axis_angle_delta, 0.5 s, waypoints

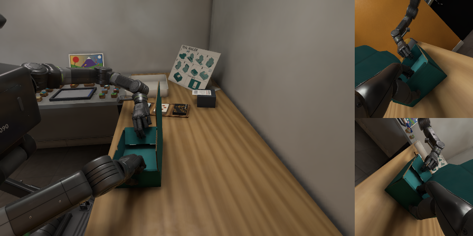R 539 -110 41, 26 20 -94, -11 98 18, 10, tips 15 39 123, 23 64 125, 6 64 124, -10 42 57, -22 41 53. L 520 136 52, 27 -32 -91, 1 94 -33, 31, tips 15 -30 124, 24 -77 126, 6 -74 125, -10 -41 66, -22 -39 60. Base. Camera 695 -546 539, -3 86 -51, 100 3 -1

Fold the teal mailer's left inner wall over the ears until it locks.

right position: -0.1 0.1 -1.0; rotation: -0.56 0.82 0.14 1.2; gripper: 0.8; thumb: 0.1 0.2 -0.1; index: 0.0 0.0 0.0; middle: 0.0 0.1 0.0; ring: 0.0 0.0 0.1; little: 0.0 0.0 0.0
left position: 0.0 0.0 -0.2; rotation: 0.98 0.03 0.22 5.0; gripper: 0.2; thumb: 0.3 -3.0 -1.2; index: -0.1 1.7 -0.3; middle: -0.1 1.7 -0.6; ring: 0.0 0.0 -0.4; little: 0.1 0.0 -0.3
base: 0.0 0.0 0.0
